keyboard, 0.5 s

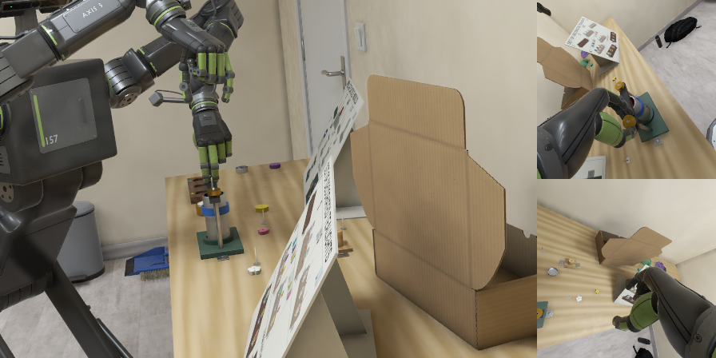R -127 174 1288, -7 99 -8, 92 3 -39, 39, tips 15 10 125, 15 83 125, 6 44 74, -10 41 66, -22 39 59. L -168 383 1537, 1 100 0, -21 0 98, 19, tips 16 -30 124, 24 -64 125, 6 -64 125, -10 -42 56, -22 -42 51. Base. Camera 525, -3 25 97, 99 10 0

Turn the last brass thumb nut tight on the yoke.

L> d1 e29 x15
